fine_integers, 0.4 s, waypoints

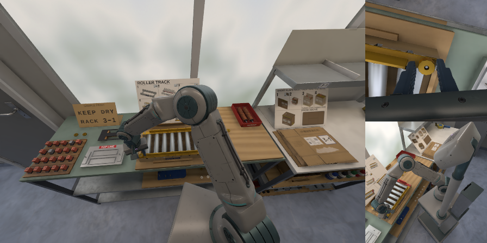R 232 501 90, 0 -1 -100, -65 76 0, 31. Base. Head 18 48. Camera -2 175 734, 64 21 -74, 31 -95 0
23204,50121,9040,10842,-29445,71,3144,0,0,0,3141,8374

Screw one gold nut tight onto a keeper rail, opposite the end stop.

23210,50149,9020,22970,-21299,45,3144,-3,2,3,3137,8375
